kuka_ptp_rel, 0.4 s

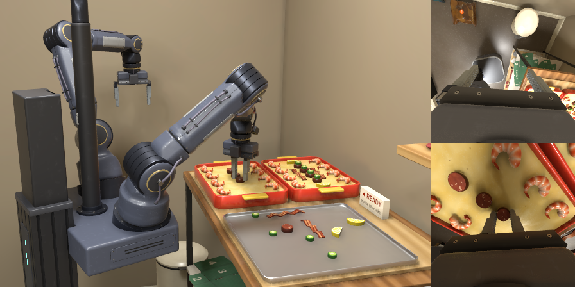R joints 1 48 35 93 -49 66 30, 475 -45 67, 0 0 -100, 43 -90 0, 30. L joints -10 -7 -31 95 -23 84 54, 310 433 265, 0 0 -100, 96 -27 0, 110. Torso joints 518. Base. Camera -488 -1331 601, 54 80 -25, 83 -56 0

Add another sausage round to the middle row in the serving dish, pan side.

R: PTP_REL {A1 -0.06, A2 0.08, A3 -0.19, A4 0.03, A5 -0.01, A6 -0.19, A7 0.00}
R: GRIP(28.4)
